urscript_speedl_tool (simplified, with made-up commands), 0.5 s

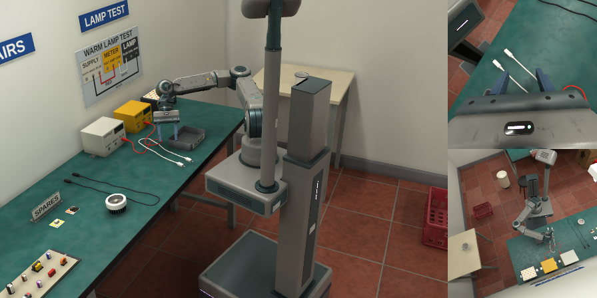R -252 922 1650, 8 79 -60, -99 0 -14, 56. Base. Camera 1008, -1 51 86, 100 1 0

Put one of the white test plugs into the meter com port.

speedl(in_tool([0.024, -0.066, 0.027, 0.43, -0.01, -0.55]), a=5)
rq_move(125)
set_base([0.000, 0.000, 0.000])
